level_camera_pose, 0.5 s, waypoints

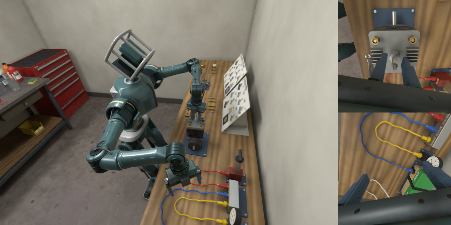R 4 683 355, 11 99 -4, 94 -9 32, 110. L 106 750 840, 0 100 0, 87 0 -49, 30. Base. Camera 992, -6 63 77, 100 9 0
R501671339511599496594491532110 L526687460500600500587500451030 B500500500

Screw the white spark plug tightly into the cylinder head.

L527687460500600500582500557030
